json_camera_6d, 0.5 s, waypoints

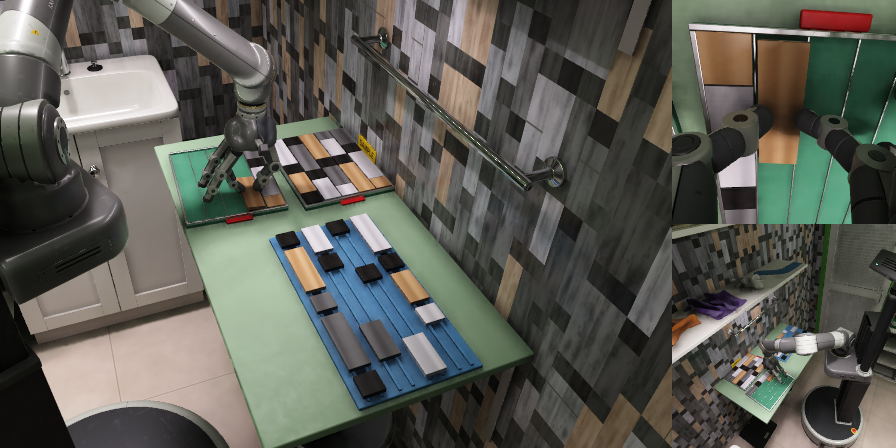R -199 -93 1365, -11 81 58, -93 12 -34, 17, tips 0 -21 176, 30 98 176, 0 19 179, -30 98 175. Base. Camera 818, 3 -79 -62
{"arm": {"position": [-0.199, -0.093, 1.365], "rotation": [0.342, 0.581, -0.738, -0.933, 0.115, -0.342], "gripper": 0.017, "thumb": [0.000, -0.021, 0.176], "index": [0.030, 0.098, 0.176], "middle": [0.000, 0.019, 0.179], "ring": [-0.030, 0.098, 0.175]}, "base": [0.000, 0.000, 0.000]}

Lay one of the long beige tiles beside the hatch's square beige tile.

{"arm": {"position": [-0.199, -0.087, 1.366], "rotation": [0.342, 0.582, -0.738, -0.939, 0.173, -0.298], "gripper": 0.002, "thumb": [0.000, -0.011, 0.172], "index": [0.030, 0.103, 0.173], "middle": [0.000, 0.003, 0.172], "ring": [-0.030, 0.102, 0.173]}, "base": [0.000, 0.000, -0.001]}
